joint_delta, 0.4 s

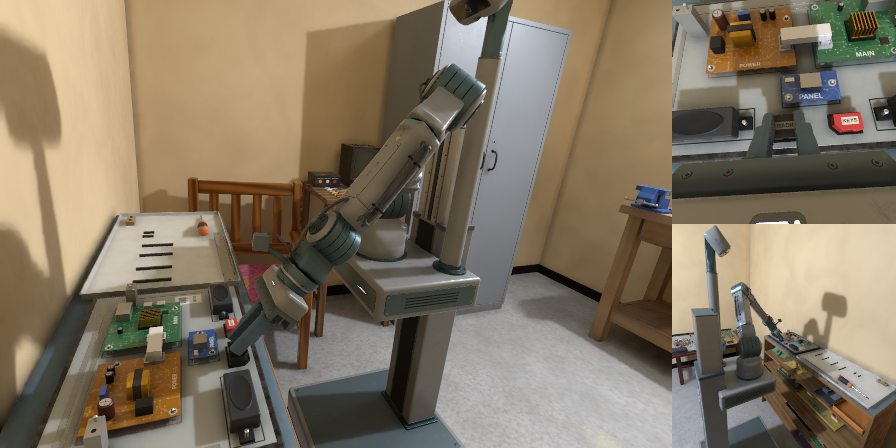R joints -85 43 -46 114 -33 8 -93, 505 356 51, 67 1 -74, 1 -100 0, 22. Torso joints 484. Base. Camera 574 871 417, -38 -88 -30, -93 37 9

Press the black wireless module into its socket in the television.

R519489520495498511491499 B500500500
